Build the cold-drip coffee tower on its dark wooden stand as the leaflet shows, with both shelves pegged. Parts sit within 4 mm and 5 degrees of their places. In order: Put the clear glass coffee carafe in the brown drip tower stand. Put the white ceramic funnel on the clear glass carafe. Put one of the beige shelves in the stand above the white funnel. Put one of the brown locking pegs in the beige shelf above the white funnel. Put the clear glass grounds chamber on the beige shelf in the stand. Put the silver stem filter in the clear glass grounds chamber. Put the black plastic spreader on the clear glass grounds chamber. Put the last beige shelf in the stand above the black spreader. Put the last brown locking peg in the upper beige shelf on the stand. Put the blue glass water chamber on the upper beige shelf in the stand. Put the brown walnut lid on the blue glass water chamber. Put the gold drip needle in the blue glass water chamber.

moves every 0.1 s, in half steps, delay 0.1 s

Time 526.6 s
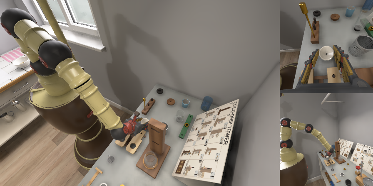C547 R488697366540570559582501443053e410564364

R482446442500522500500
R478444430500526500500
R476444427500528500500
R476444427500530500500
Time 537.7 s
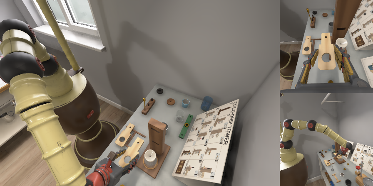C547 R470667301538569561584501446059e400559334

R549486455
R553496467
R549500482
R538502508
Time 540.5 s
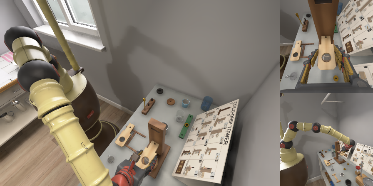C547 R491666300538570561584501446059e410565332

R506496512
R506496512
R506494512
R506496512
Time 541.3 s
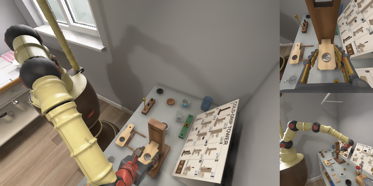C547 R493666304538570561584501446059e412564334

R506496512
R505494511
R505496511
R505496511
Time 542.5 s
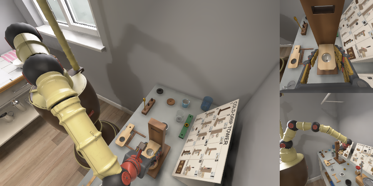C547 R496666309538570561584501446059e413563337

R501496502499502498512
hold
R499496503500500500500
hold
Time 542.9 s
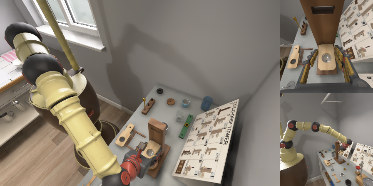C547 R497666309539570560584501445065e413563337

R497496504
R496492502
R490470494
R480446488500502500460
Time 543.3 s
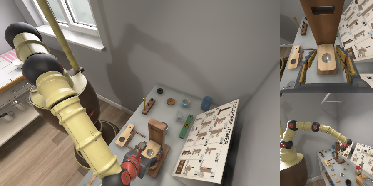C547 R497666309539569561584501446072e413563337

R462432495498510501460
R445434510497518504460
R430434522497524504465
R427436528497526504500
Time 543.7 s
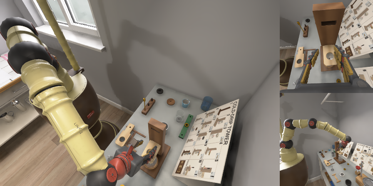C547 R489654308543570557580501439053e405551342

R431442532497524504500
R438450536498524505500
R446458543498526505500
R451464554498526505500
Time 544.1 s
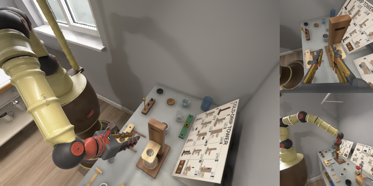C547 R475642314551573546566501425026e390534356

R458472568499526507500
R465478578499528507500
R473486590499530507500
R478492598498530505500
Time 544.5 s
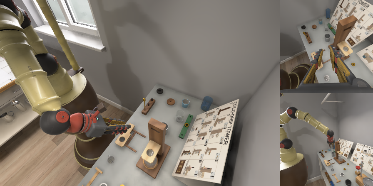C547 R466637328557575533549502413026e378523375

R487500607500530504500
R491506610501530506500
R492510609501530506500
R493508606501528506500
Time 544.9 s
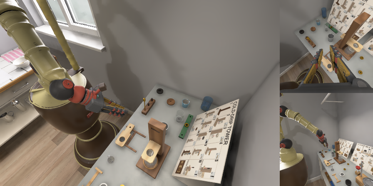C547 R463637350560578518527502404026e366517397

R492508605500528504500
R494508604502528504500
R493508602502528504500
R495510597502526504500
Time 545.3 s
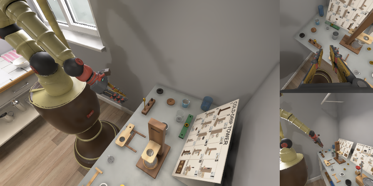C547 R462640373559581504505502400026e353514407

R499514590501524502500
R504516583500524500500
R507520577500524496500
R510524573498524492500
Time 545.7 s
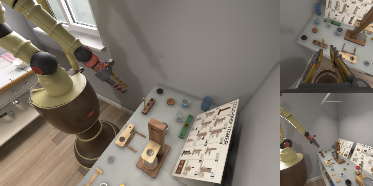C547 R462643392557582491485500401026e355507405

R512528568495522489500
R515532562494522488500
R522540556492522484500
R528544551491522482500e578550548
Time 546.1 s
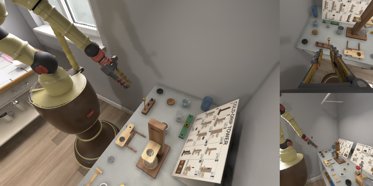C547 R465650406559577477467497406026e365511406

R531548545489522479500
R534552541487522475500
R536552536486522473500
R537556528486522473500
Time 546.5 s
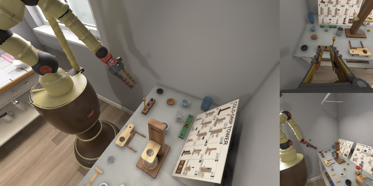C547 R472661416564565459450495414026e383524419

R539556523485520474500
R538554521485518474500
R535550520485516474500
R532550520486516476500
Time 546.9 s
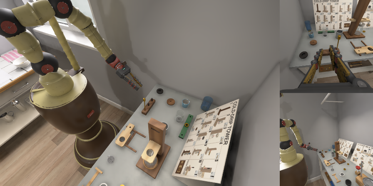C547 R481673422566547442436496423026e400545436

R535550516487516478500
R537548511487516479500
R537544497491512482500
R535538480495506489500
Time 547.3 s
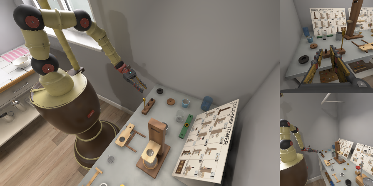C547 R489684425564528429426499433026e412568448

R527524473
hold
R501498493
hold
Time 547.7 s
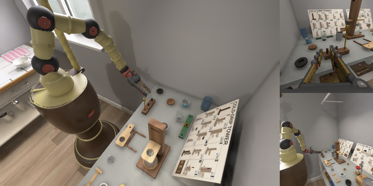C547 R494690422563523426424501435026e417577449

hold
hold
hold
R498496496
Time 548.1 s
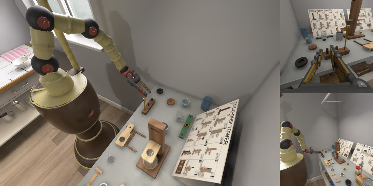C547 R494690422563524426424501435026e417577449

hold
hold
hold
R506504486
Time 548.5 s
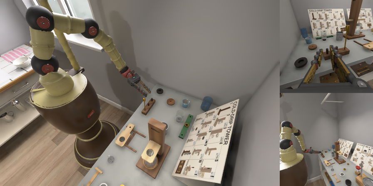C547 R494690421563524426424501435026e417577448

R515510472499500503500
R522516464
R524516468500500500497
R517514476
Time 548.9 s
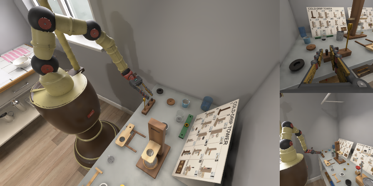C547 R498693416563524426424499435026e420579446

R511508486
R503502492
Re496506496
hold
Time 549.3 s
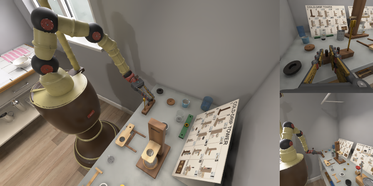C547 R500696413563524426424500435023e423582444

R497496499501500502477
hold
hold
hold
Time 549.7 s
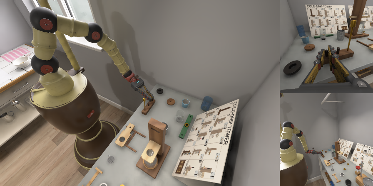C547 R500696413563525426424499435012e423581443

hold
hold
hold
hold
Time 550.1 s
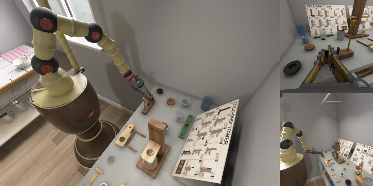C547 R500696413563525426424499435011e423581443

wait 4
R496496500
hold
hold
R497476499
R497456499
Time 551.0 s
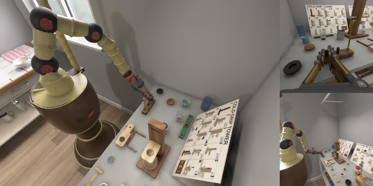C547 R500695413563525426424499435011e422581443

R499444494500504500500e489464492
R501444484500510500500e493472486
R507446465500520500500e508476485
R509448446500528500500
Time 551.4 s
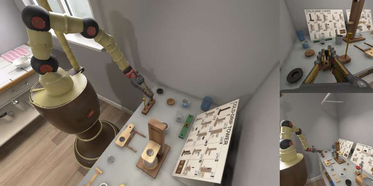C547 R501685411559525424421499438011e420573441

R512448436500534500500
R510446432499536498500
R510442430499538498500
R507442429499538498500
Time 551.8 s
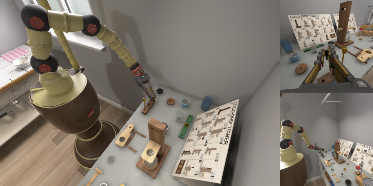C547 R504674397539525412409499459011e424568436

R511442429499540498500
R510446428498540501500
R510452428498538501500
R510456426499536498500
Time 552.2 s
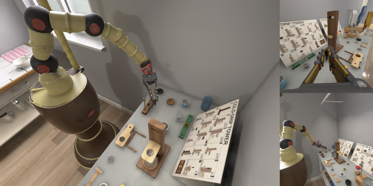C547 R506663382512525404401499487011e432565429

R510458428499536498500
R510462428499534498500
R512470427498534501500
R512474427498534501500
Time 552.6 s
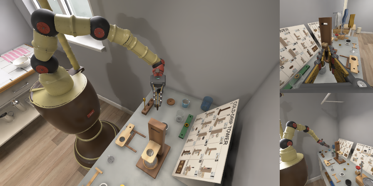C547 R509656367487525404401500513011e440567421

R511478425499534498500
R511478425499532498500
R512480422500532500500
R510482423500532500500
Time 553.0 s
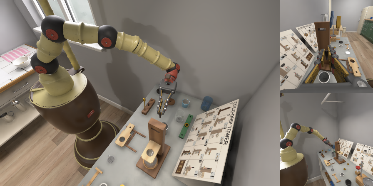C547 R513652351463525410408500538011e450574410

R502488429497526499500
R494494438497518499500
R482500451498508501500
R477502460500502500500
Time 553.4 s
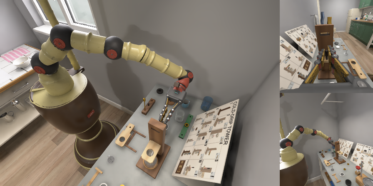C547 R514650336447524419416500554011e457582399

R481502476
hold
hold
hold
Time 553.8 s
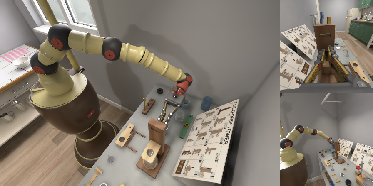C547 R511651332447524419416500554011e456582396

hold
R496500496
R495504494
R495506494
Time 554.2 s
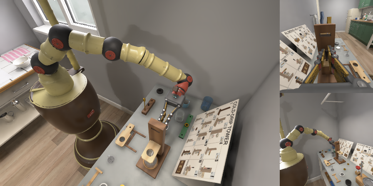C547 R511652332447524419416500554011e456582396

R495506494
R495504494500500500500
R495506494
R495506494
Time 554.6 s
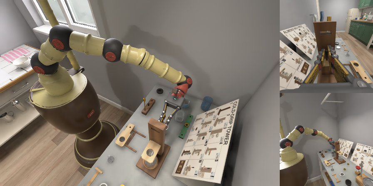C547 R511654331447524419416499554011e457583396

R495506494498500501500
R494506492
R494506492
R493504495
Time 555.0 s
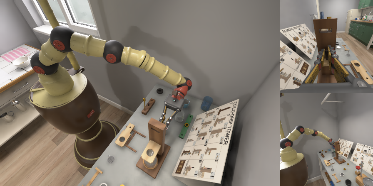C547 R510656329447523418416499555011e457585395

R494502496
R495502498
R496502497
R497502499
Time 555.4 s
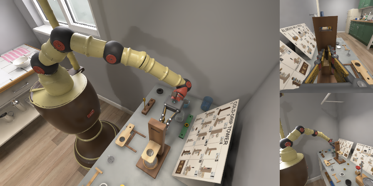C547 R510658329447523418416500555011e457586394

R497502499
R496502500
R496504500
R497506499
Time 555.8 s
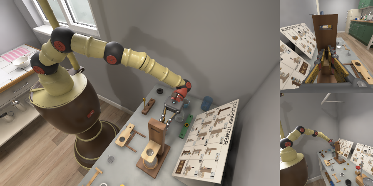C547 R510659329447523418416500555011e457587394

R497506499
R497506499
R497506499
R498508501
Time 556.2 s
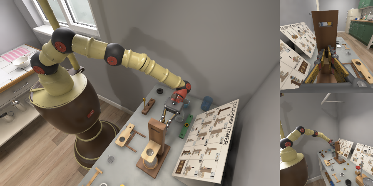C547 R510661329447523418416499555011e458588394

R498508501
hold
hold
hold
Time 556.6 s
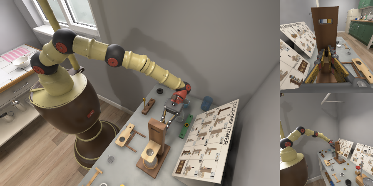C547 R510663328447523418416499555011e458590394

R497496499502500499514
R497496499502500499508
hold
hold
hold
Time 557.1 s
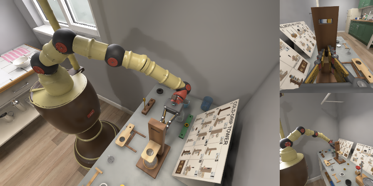C547 R510663328447523419416499555011e458590394

R496496502
hold
hold
R503494510
